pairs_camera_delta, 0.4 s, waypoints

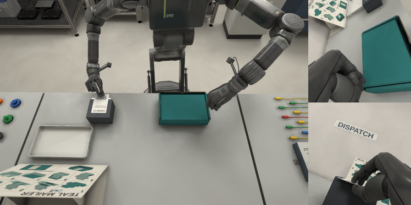R -280 -43 976, 39 92 -10, -2 -10 -99, 1, tips 15 37 125, 24 52 126, 6 55 125, -10 40 66, -21 39 60. L 266 7 844, 2 52 86, 94 -30 16, 0, tips 21 -45 81, 17 -48 125, 6 -43 75, -10 -40 66, -22 -39 60. Base. Camera 1740, -2 -51 -86

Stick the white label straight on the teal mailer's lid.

R: position x=+1 y=+0 z=+0 grip=-1 thumb thumb_x=+1 thumb_y=+13 thumb_z=-5 index index_x=-2 index_y=-7 index_z=-3 middle middle_x=-1 middle_y=-9 middle_z=-3 ring ring_x=+0 ring_y=+0 ring_z=-5 little little_x=+0 little_y=+0 little_z=-3 | L: position x=+0 y=+0 z=+0 thumb thumb_x=+0 thumb_y=+0 thumb_z=+0 index index_x=+0 index_y=+0 index_z=+0 middle middle_x=+0 middle_y=+0 middle_z=+0 ring ring_x=+0 ring_y=+0 ring_z=+0 little little_x=+0 little_y=+0 little_z=+1
